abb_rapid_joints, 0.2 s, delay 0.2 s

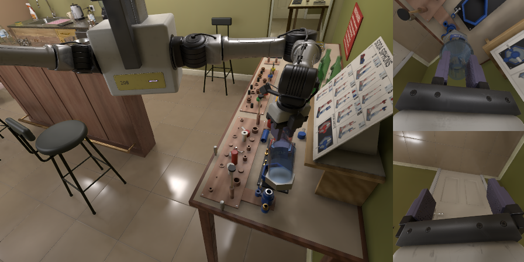R joints 120 39 -105 83 -68 97 -138, 567 -254 485, 0 0 -100, 0 100 0, 94. L joints 76 90 -70 113 96 -99 42, 371 505 316, -8 -3 -100, -32 95 -1, 30. Torso joints 454. Base. Camera 863 328 751, -75 -12 -65, -7 99 -10
T_ROB_R: MoveAbsJ [120.3,39.4,-105.0,83.4,-67.6,97.4,-137.5], vmax, fine, tool0;
T_ROB_R: g_MoveTo 94.0;
T_ROB_L: MoveAbsJ [76.1,89.5,-70.4,112.5,95.6,-98.7,42.1], vmax, fine, tool0;
T_ROB_L: g_MoveTo 30.3;
Set_torso [454.1];
Set_base [0.0,0.0,0.0];

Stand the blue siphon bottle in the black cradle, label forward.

T_ROB_L: MoveAbsJ [73.7,99.4,-71.1,118.7,102.5,-90.7,71.1], vmax, fine, tool0;
T_ROB_L: g_MoveTo 26.3;
